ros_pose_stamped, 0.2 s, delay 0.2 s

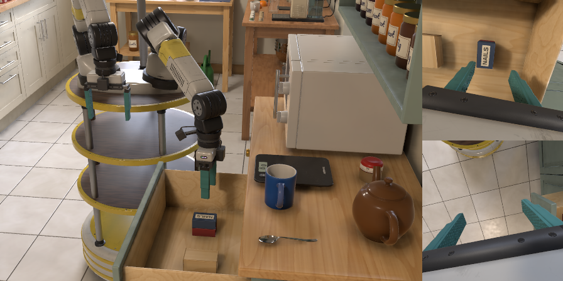R 512 38 276, 0 0 -100, 0 100 0, 110. L 708 384 146, -1 0 -100, -99 12 1, 66. Camera 1997 529 916, -90 -10 -43, -11 99 1
right_pose: {position: {x: 0.5118, y: 0.0380, z: 0.2761}, orientation: {x: 0.000, y: -1.000, z: 0.001, w: 0.000}}
right_gripper: {position: 0.1100}
left_pose: {position: {x: 0.7085, y: 0.3841, z: 0.1462}, orientation: {x: 0.662, y: -0.749, z: -0.004, w: 0.004}}
left_gripper: {position: 0.0665}

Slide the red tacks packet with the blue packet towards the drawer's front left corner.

right_pose: {position: {x: 0.5118, y: 0.0382, z: 0.2761}, orientation: {x: 0.000, y: -1.000, z: 0.000, w: 0.000}}
left_pose: {position: {x: 0.7297, y: 0.3950, z: 0.0974}, orientation: {x: 0.702, y: -0.713, z: -0.001, w: 0.000}}
